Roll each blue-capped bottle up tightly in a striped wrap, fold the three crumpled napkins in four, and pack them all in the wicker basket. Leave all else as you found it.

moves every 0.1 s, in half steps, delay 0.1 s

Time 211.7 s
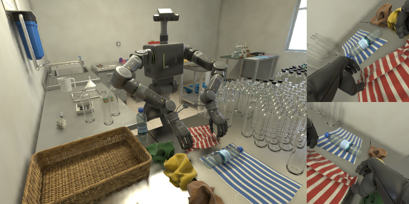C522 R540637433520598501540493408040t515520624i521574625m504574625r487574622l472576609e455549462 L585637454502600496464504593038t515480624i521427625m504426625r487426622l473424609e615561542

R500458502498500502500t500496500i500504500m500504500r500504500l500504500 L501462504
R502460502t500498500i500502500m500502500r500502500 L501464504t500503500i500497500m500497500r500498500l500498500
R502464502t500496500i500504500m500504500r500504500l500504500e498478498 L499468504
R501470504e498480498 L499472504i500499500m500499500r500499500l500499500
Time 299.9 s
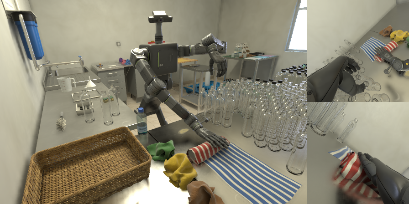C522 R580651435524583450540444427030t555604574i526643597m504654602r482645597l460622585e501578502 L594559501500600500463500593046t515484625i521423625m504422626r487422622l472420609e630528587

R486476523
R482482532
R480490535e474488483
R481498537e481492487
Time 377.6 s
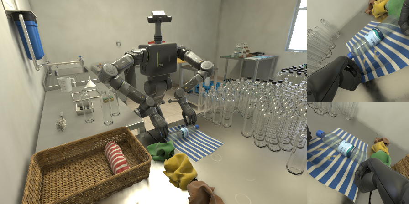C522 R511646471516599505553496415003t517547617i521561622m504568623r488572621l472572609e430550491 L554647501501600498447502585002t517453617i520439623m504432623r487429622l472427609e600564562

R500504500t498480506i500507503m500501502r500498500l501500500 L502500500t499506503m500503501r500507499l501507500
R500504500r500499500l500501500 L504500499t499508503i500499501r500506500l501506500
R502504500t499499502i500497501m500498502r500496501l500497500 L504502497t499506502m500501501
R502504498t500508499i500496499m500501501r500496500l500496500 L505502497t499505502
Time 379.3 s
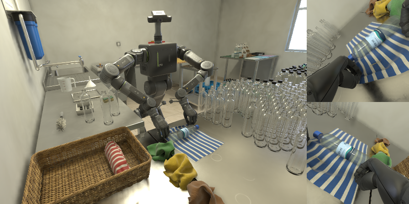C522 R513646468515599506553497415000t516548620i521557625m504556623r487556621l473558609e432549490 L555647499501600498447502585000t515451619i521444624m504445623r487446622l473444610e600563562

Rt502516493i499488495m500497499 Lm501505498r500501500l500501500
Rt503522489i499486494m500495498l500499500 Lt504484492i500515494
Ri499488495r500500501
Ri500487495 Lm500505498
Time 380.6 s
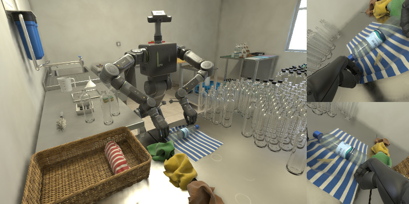C522 R513646468515599506553497415000t514551620i521556625m504554623r488552621l473554609e432549490 L555647498501600498447502585000t515451620i521445625m504446624r487449622l472447610e600563562

hold
Rt504517491 Li499516493m500506497l500501500
Lt504482490
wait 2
R499494504t504514493i500486495m500496499
R499486504t502503499i500492497m500499500r500503501l499503500
R499484506500502498500t501489503i500499499m500503501r500506501l500506500
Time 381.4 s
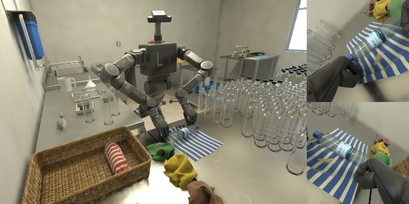C522 R512646469515599506553497415000t515551620i521556625m504554624r488552621l473554609e432549490 L555647498501600498447502585000t514451620i519445625m503446624r487449622l472448610e600563562

R498488511497504496500t500485504i499502500m500504501r500506500l500506500
R498494511498504498500t500484503i500506500m500508501r500508500l500507500
R500494508t500491502i500504501m500504501r500504500l500503500
R500496508t500491501i500507501m500507501r500507500l500507500
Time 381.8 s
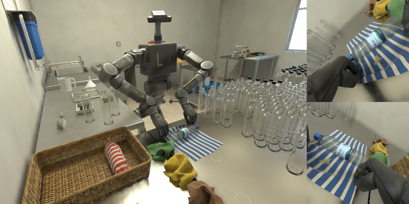C522 R512644470517598505551496414006t515537624i521558625m504558625r488559622l473561609e430549491 L555647498501600498447502585000t514451620i519445625m503446624r487449622l472448610e600563562

R498498509t500496500i500503500m500503500r500503500l500503500
R498498511t500492500i500507500m500507500r500507500l500508500
R498498511t500499500i500501500m500501500r500501500l500501500
R500498510t500494500i500506500m500505500r500506500l500506500
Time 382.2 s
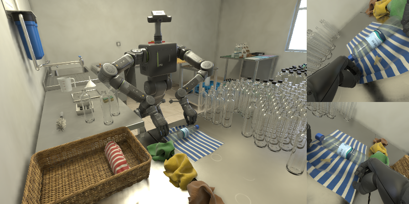C522 R512644471517599505551496414021t515529624i521564625m504565625r488565622l473567609e429549491 L555647498501600498447502585000t514451620i519445625m503446624r487449622l472448610e600563562

R500500510t500498500i500502500m500502500r500502500l500502500
R498498511t500493500i500507500m500507500r500507500l500507500
R498498509t501498500i500502500m500502500r500502500l500502500
R498498509t501493500i500506500m500506500r500506500l500506500
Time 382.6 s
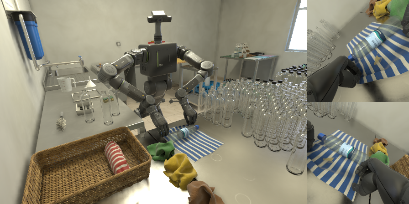C522 R511644473517598505551496414030t514524624i521569625m504570626r488570622l473572609e429549491 L555647498501600498447502585000t514451620i519445625m503446624r487449622l472448610e600563562

R500500508t500491500i500509500m500509500r500509500l500508500
R499502506
R501506504t500495500l500504500
R502510502
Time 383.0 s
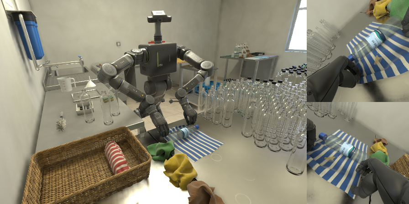C522 R511644474517598505551496414049t515515624i521579626m504579626r488580622l473581609e428550492 L555647498501600498447502585000t514451620i519445625m503446624r487449622l472448610e600563562

R502512502
R500510502
R500508502
hold
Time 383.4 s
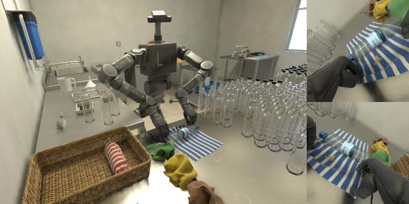C522 R511646474517598505551496414052t515513624i521580625m504580626r488581622l473583609e429551492 L555647499501600498447502585000t514451620i519445625m503446624r487449622l472448610e600563562

hold
R502508500t500503501i500498500m500497500r500497500l500498500
R502508498t501508500i500496500m500498500r500494500l500494500
R503508495t501520498i499491499m500496499
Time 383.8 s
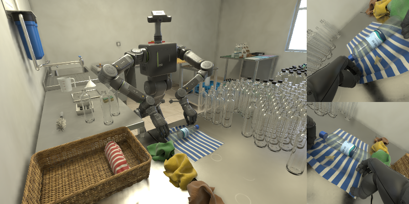C522 R511646474517598505551496414052t515513624i521580625m504580625r488580622l473582609e429551491 L555646499501600498447503585000t514450620i519444625m503446624r487449622l472448610e600563562

R503508495t503531493i499486497m500493498r500496500
R505508493t502532491i500485497m500491498r500496500l500497500
Rt502521493i500487498m500490499r500494500l500494500
R504504497t500509498i500492499m500492500r500494500l500492500
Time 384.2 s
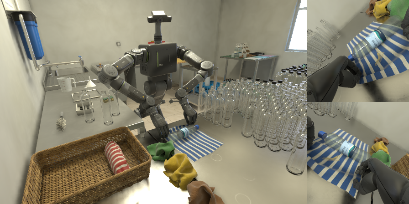C522 R512647473516599505551496414013t517541619i521565623m504572623r488573621l473576609e430551491 L555647499501600498447502585000t514451620i519445625m503446624r487449622l472448610e600563562

R504504497t498479508i500506503m500502502r500499501l500499500
R504504497t498480508m500504502r500497500l500498500e511496494
R504504497t498482505m499502502r500499501e507500496
Rm499501502l500499500e504498497
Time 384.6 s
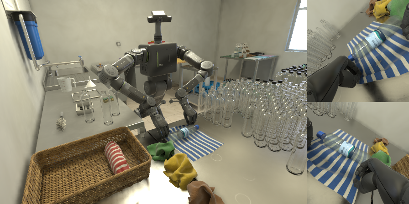C522 R512647472517599504551495414017t516534623i521565625m504567624r488568621l473571609e431551491 L555647499501600498447502585000t514450620i519444625m503446624r487449622l472448610e600563562

Rt499491501
R498506502500500500500t499492502m500503502
Rt500491502
Rm500504503r499501500
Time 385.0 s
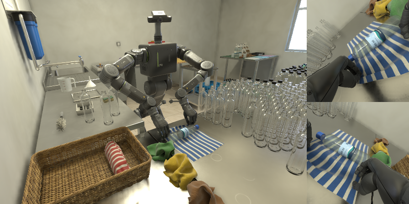C522 R513646471517598504551495414021t515530623i521567625m504565624r488567622l473570609e431550490 L555647499501600498447502585000t514451620i519445625m503446624r487449622l472448610e600563562

R499506504t500491502m500505503
R499502504t499489502i500501500m500506502r500501500
R499494504m500507502
R499490504500498502500t500486501i500505500m500511502r500504500l499504500
R499486504498494502500t500488500m500510501r500505500l499505500
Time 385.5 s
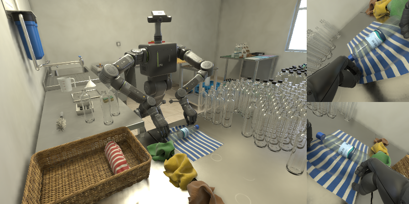C522 R513646472517598504551495414029t515524625i521568625m504568626r487568622l473570609e431550490 L555647499501600498447502585000t514451620i519445625m503446624r487449622l472448610e600563562

R502488508497490505500t500499499m500502499
R500492510495488507500i500504500m500500498r500504500l500504500
R500496510495486507500t500502499i500505500m500501498r500505500l500505500
R500498510495486507500
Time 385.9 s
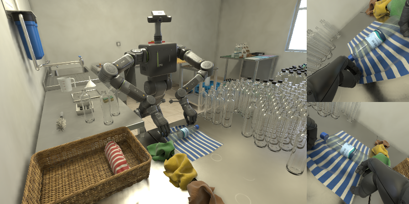C522 R512644473514599503556495417042t515517625i521573626m504575626r487574622l472575609e430548490 L555647499501600498447502585000t514451620i519445625m503446624r487449622l472448610e600563562

R500498510495484507500t500497500i500504500m500503500r500504500l500504500
R500498510495484507500m500502500
R498498511495484507500t500497500i500503500m500503500r500503500l500503500
R498498511495486507500
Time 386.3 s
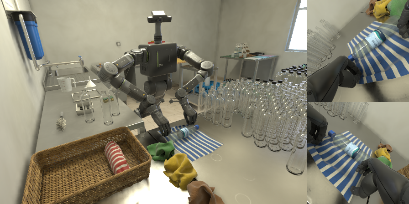C522 R512644474509600501565495424048t515515624i521578626m504578625r487579622l472581609e431547490 L555647499501600498447502585000t514451620i519445625m503446624r487449622l472448610e600563562

R500500508497488507500
R501506506e498508502
R502510502
R500512502
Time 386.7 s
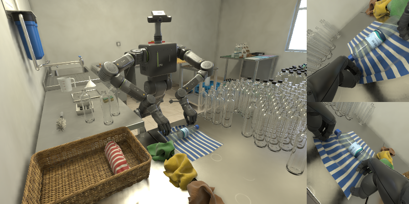C522 R511645476504600500571497429052t514513624i521580626m504580625r487581622l472583609e431547490 L555647499501600498447502585000t514451620i519445625m503446624r487449622l472448610e600563562

R502508502
R500508502
Rt501500500
hold
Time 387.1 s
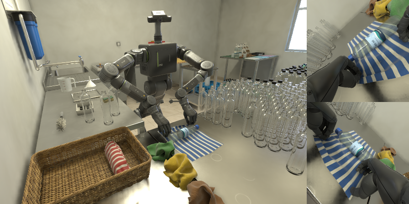C522 R511646476504600500571497429052t514513624i521580626m504580625r487581622l472583609e431549490 L555646499501600498447502585000t514451620i519445625m503446624r487449622l472448610e600563562

hold
R500506500t501503501i500498500m500498500r500498500l500498500
R502506498498500498500t501505500i500497500m500499500r500494500l500494500
R503506495t501503500i500498500m500498500r500498500l500499500
R503508495t501505500i500495500m500495500r500495500l500496500
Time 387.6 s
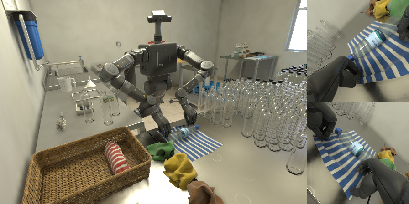C522 R512646475504600500571497429051t514513624i521578626m504579625r487578622l472580609e431549490 L555646499501600498447503585000t514450620i519444625m503446624r487449622l472448610e600563562

R503508495t501505500i500495500l500496500
R503506495i500494500m500495500r500494500l500496500
R503506493i500496500m500495500l500496500
R503506493t500507500i500495500m500495500r500495500l500496500
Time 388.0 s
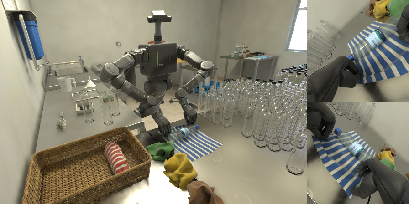C522 R512646475504600500571497429042t515516624i521572626m504574625r487573622l472575609e432549490 L555647499501600498447503585000t514450620i519444625m503446624r487449622l472448610e600563562

R503506495t500509500m500495500l500496500
R503506495t501509499i500494499m500498500r500495500l500494500
R504506497t502519496i500488497m500495499r500494500l500493500
Rt503528491i500483495m500492497r500494500l500493500
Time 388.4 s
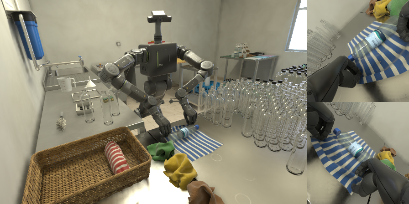C522 R513646473505600500571497429029t515524624i521567625m504568625r487567622l472570610e433549489 L555647499501600498447503585000t514450620i519445625m503446624r487449622l472448610e600563562

Rt502520494m500492498r500495500l500495500
Rt498487505i500511503m500504502r500505500l500505500
Rt498481506i500514503m500508503
Rt498482505i500515503m500509503
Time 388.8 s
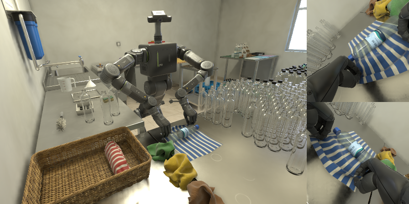C522 R513647473505600499571496429004t517540620i521557623m504561623r487562622l472565610e433549489 L555647499501600498447502585000t514451620i519445625m503446624r487449622l472448610e600563562

R498504502t499485503i500505501
Rt499488502i500499500m500499500
Rt499489501
hold
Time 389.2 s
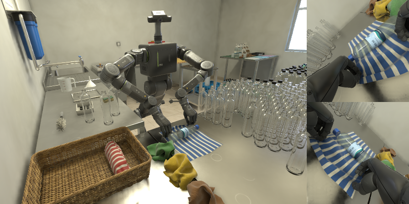C522 R514646473505600499571496429027t515527625i521569626m504569626r487568622l473570610e433549489 L555647499501600498447502585000t514451620i519445625m503446624r487449622l472448610e600563562

Rt500491501i500499500
Rt500493501
Ri500499500m500499500r500498500l500499500
R498508502t500499500i500499500r500496500l500496500
R500508500t501508498i500495499m500498499r500494500l500493500
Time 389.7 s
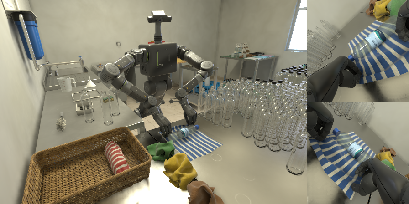C522 R513646473505600499571496429028t514524625i521567626m504567626r487567622l473570610e433549489 L555647499501600498447502585000t514451620i519445625m503446624r487449622l472448610e600563562

R500508498t502516496i500491497m500496498
R503506495t503525492i499487496m500493497
R505504495t502519494r500498500
R505500495t502517493i500491497m500494499r500498500l500498500
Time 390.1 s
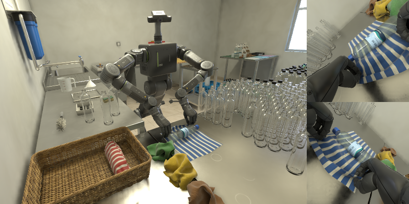C522 R514647472505600499571496429001t517543619i520557623m504561623r487562622l473563609e433549489 L555647499501600498447502585000t514451620i519445625m503446624r487449622l472448610e600563562

R503500495t501510496i500493498r500497500l500497500
R503500495t501513495i500490497m500496500r500497500
R504500497t501515493i499488496m500496499r500497500l500497500
Rt501516493m500496499r500497500l500497500
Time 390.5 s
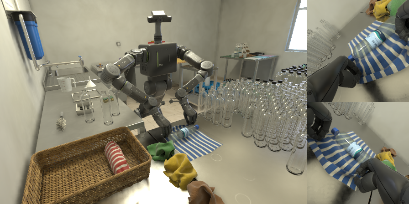C522 R514647471505600499571496429000t517544620i521557623m504557623r487558622l473560609e434549489 L555647499501600498447502585000t514450620i519445625m503446624r487449622l472448610e600563562

Rt501517493i499487496m500496499r500497500l500497500
Ri500486495m500496499
Rt502518492m500495499r500498500l500498500
Ri499484494r500498500l500498500
Rt501519491m501495498r500498500l500498500
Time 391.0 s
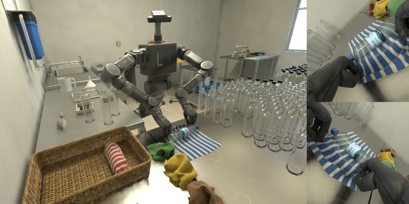C522 R514647471505600499571495429000t517544621i521558624m504555623r487555622l473557610e434549489 L555647499501600498447502585000t514451620i519445625m503446624r487449622l472448610e600563562

hold
Ri500483494r500499500l500499500
Rl500499500
Rt502520490r500499500
Ri499483493m500495498l500499500
hold
Rr500499500
Rt502521490l500499500
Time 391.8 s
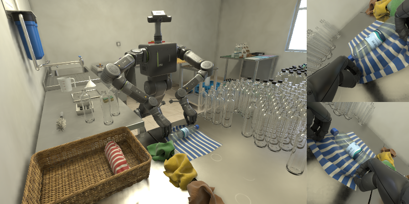C522 R515647471505600499571495429000t517544621i520557625m504553623r487551622l473553610e434549489 L555647499501600498447502585000t514451620i519445625m503446624r487449622l472448610e600563562

Ri500482493
R498496498 L502498502
R499488494m500495498 L502490502
R500478492t501522489r500499500l500499500 L502478500
R500468492 L502468500e505478493
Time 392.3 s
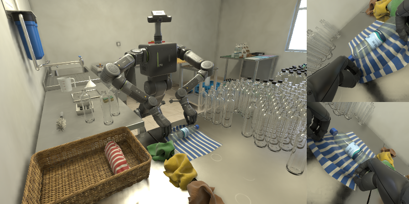C522 R514646470505600499571496429000t518544621i524557626m504552623r487551622l473553610e434549489 L556646498501600498447502585000t514450620i519444625m503446624r487449622l472448610e600563562

R499462494m500495498 L502462498
R499462496 L504464497
R501464496 L505464495
R504466491r500499500 L507466493
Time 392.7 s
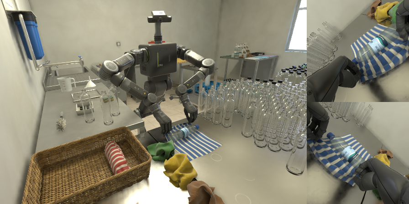C522 R514639469505600499571496429000t518545621i525557626m504551623r487550622l473552610e432545489 L556639497501600498447502585000t514450620i519444625m503446624r487449622l472448609e602559561

R508468488t501522489 L508466490
R510468488 L510470488
R511470485i495481492 L513472485
R515474483l500499500 L515474483e501482496
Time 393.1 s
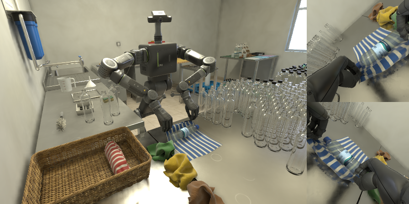C522 R516633466505600499571496429000t518545622i524557626m504551623r487549622l473552610e431541489 L558633495501600499447502585000t514450620i519444625m503446624r487449622l472448610e603555561

R516480478 L516480478e499482494
R518486476 L516486476e497486495
R517488474 L519490474
R520490476i501479492 L520490476
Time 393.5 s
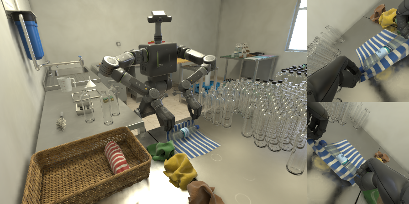C522 R519630461505600499571496429000t516545621i519559626m503551623r487549622l473551610e434538487 L561629490501600499447502585000t514450620i519444625m503446624r487449622l472448610e604552560

R516492476 L518494478
R514494481 L513494483
R508496490t501522489m501495498 L508496490
Rr500499500
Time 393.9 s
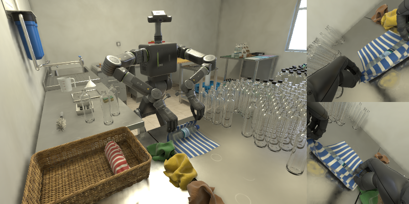C522 R522629456505600499571496429000t518546621i526557626m504551623r487549622l473551610e438537486 L564629485501600499447502585000t514450620i519444625m503446624r487449622l472448610e603551560

L500498502
Rl499499500
hold
Ri494480492
hold
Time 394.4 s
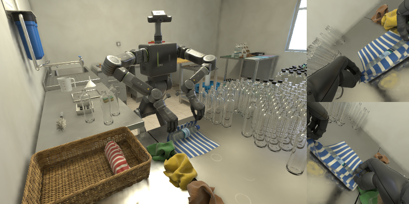C522 R522629456505600499571496429000t518546622i525557627m504551624r487548622l472550610e438537486 L564629485501600498447502585000t514450620i519444625m503446624r487449622l472448610e603551560

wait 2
Ri494479491m500494497
Rr500499500
Rt501522488
Ri492482492
Rt501522489l500499500
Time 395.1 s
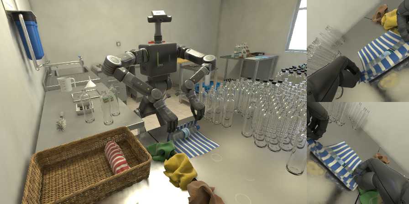C522 R522629456505600499571496429000t518547621i528555626m503551624r487547622l472550610e438537486 L564629485501600498447502585000t514450620i519444625m503446624r487449622l472448610e603551560

R504498497 L504498499
R506498491 L505498497
R511496485 L509498492
R513496481 L510498488
R514496479 L511500485
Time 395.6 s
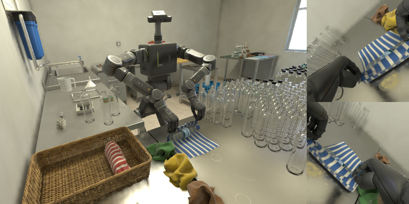C522 R523629454505600499571496429000t517547622i527555626m503551624r487547622l472549610e440537485 L565629484501600498447502585000t514450620i519444625m503446624r487449622l472448610e603551560

R514498477e519506494 L512500487
R514498477e517510494 L512498487
R514498477e516510497 L512498487e493496493
R516498476e518506496 L510498488
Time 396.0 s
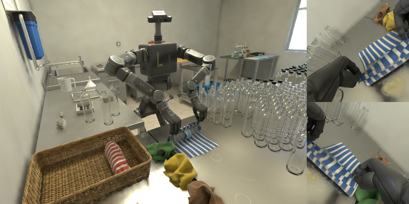C522 R526629449505600499571496429000t517547622i527555626m503551624r487547622l472549610e443537484 L567629481501600499447502585000t514450620i519444625m503446624r487449622l472448610e602552559

R516498476 L510498488
R514502481 L510502490
R511502484 L509502492
R506498491 L505498497
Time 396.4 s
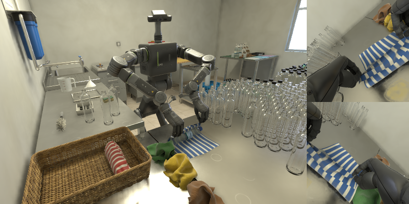C522 R529629444505600499571496429000t517547622i527555626m503551624r487547622l472549610e448538483 L569629478501600499447502585000t514450620i519444625m503446624r487449622l472448610e600551558

R503496495
L502496502
hold
hold
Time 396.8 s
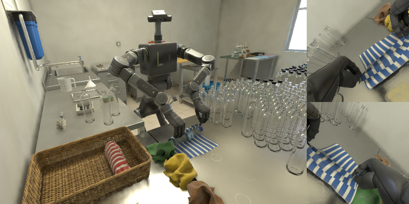C522 R530629443505600499571496429000t517547622i527555626m503551624r487547622l472549610e449538483 L569629477501600498447502585000t514450620i519444625m503446624r487449622l472448610e600551558

hold
R502498498 L505498497
R505500495 L510500490
R508500490 L511500485
R508500490 L513500485
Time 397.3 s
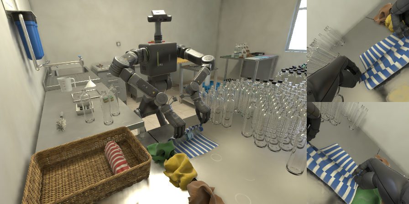C522 R531630442505600499571496429000t517547622i527555626m503551624r487547622l472549610e450538482 L570629475501600498447502585000t514450620i519444625m503446624r487449622l472448610e600552558

R507498493 L510500488
R504500497 L509500492t504483491
R504498497t501514493i493485494m501497499r500502500l500503500 L505500495t503490495i501512495m501504498r500498500l500498500
R504498497t499501499i494492496m501501500r500506500l499505500 L505498497t502504501i501504498m501499500r500495500l500495500
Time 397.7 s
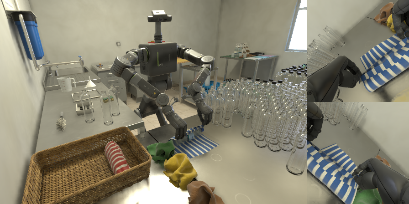C522 R532630440505600499571496429000t517547622i527555626m503551624r487547622l472549610e452538482 L572630472501600499447502585000t514450620i519444625m503446624r487449622l472448610e598552557

R504496497t499487503i496503499m501509502r500511500l500510500 L505496497t501516504i501496500m500494501r500490500l500489500
R504496497t499490503i497499498m501505501r500507500l501506500 L505494497t501515504i500497500m500495501r500494500l500495500e497510496
R507492496t499484503i498505499m501510501r500509500l500508500 L503492495t501516503i500492500m500492501r500492500l500492500
R507490494t499494501i499503500m500503500r500504500l500504500 L505492495t500506501i500496500m500497500r500497500l500497500
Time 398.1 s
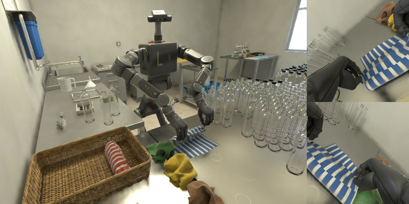C522 R532630439505600499571496429004t515539624i522557625m504557625r487556622l472558610e453538482 L573630471501600498447502585005t515462623i521442625m504442625r487441622l472439610e598553557

R507484494t500493500i500507500m500507500r500508500l500509500e506498499 L505486493t500507500i500493500m500493500r500493500l500493500
R505482495t500499500i500502501m500501500r500503500l500504500e502500500 L505484493t500503500i500497500m500497500r500497500l500497500e496504499
R505478495t500494500i500507500m500506500r500507500l500507500e500494500 L505476493t500507500i500493500m500493500r500493500l500493500
R507470493t500493500i500507500m500506500r500507500l500507500e502486500 L507472494
